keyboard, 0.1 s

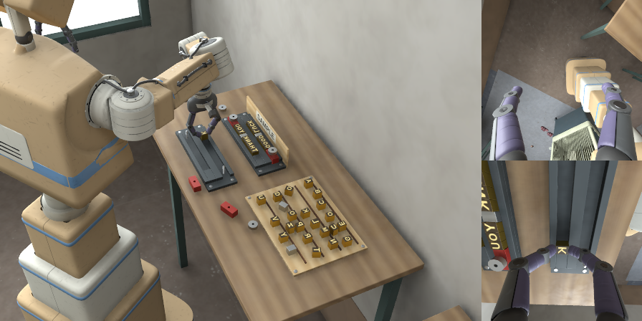R -116 1199 1430, 0 100 0, -91 0 -41, 16, tips 0 -16 146, 0 17 146. L -558 963 1576, 0 100 0, 85 0 -52, 126, tips 0 75 146, 0 -74 147. Base. Camera 1239, 0 68 73, 100 0 0

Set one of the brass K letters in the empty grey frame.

R> a1 f1 x15
